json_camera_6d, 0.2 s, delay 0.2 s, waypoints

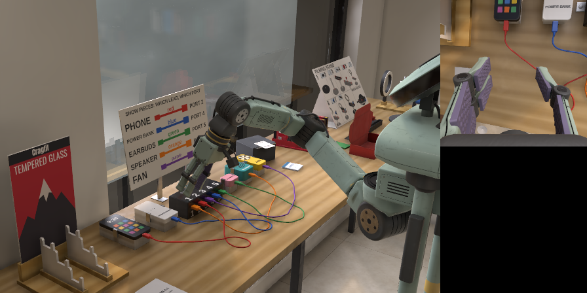R -75 106 1502, -44 83 35, 51 -9 86, 60. Base. Camera 830, 1 -94 -35
{"arm": {"position": [-0.075, 0.106, 1.502], "rotation": [-0.742, -0.552, 0.380, 0.508, -0.093, 0.856], "gripper": 0.060}, "base": [0.000, 0.000, 0.000]}

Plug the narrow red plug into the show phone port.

{"arm": {"position": [-0.070, 0.103, 1.501], "rotation": [-0.742, -0.550, 0.383, 0.508, -0.090, 0.856], "gripper": 0.060}, "base": [0.000, 0.000, 0.000]}
